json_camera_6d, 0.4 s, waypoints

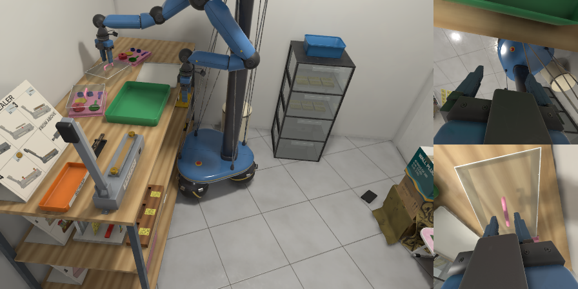R -656 -507 1753, -6 76 65, -92 -29 26, 36. L -166 -272 1605, -5 76 65, 10 -64 76, 94. Base. Camera 890, 6 -76 -65
{"right": {"position": [-0.656, -0.507, 1.753], "rotation": [-0.390, 0.580, -0.715, -0.919, -0.294, 0.263], "gripper": 0.036}, "left": {"position": [-0.166, -0.272, 1.605], "rotation": [-0.994, -0.105, 0.039, 0.097, -0.640, 0.763], "gripper": 0.094}, "base": [0.000, 0.000, 0.000]}

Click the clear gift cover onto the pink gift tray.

{"right": {"position": [-0.658, -0.481, 1.777], "rotation": [-0.389, 0.578, -0.717, -0.919, -0.293, 0.263], "gripper": 0.036}, "left": {"position": [-0.166, -0.272, 1.605], "rotation": [-0.994, -0.105, 0.039, 0.097, -0.639, 0.763], "gripper": 0.094}, "base": [0.000, 0.000, 0.000]}
